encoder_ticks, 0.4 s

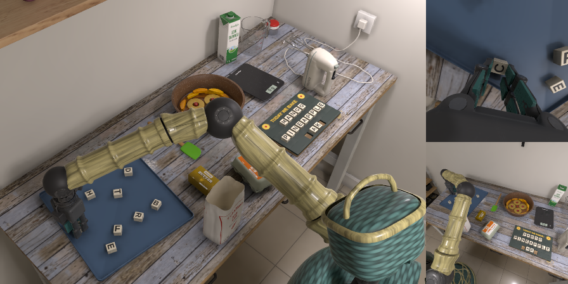R joints 117 7 57 74 -54 -73 143, 844 102 33, 0 0 -100, -100 -1 0, 27. Torso joints 480. Base. Camera 147 506 1217, 33 -59 -74, -85 -52 4
3379,2126,2697,2886,1432,1220,3673,27,480,0,0,2048

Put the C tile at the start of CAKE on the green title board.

3415,2147,2708,2900,1448,1189,3666,0,480,0,0,2048
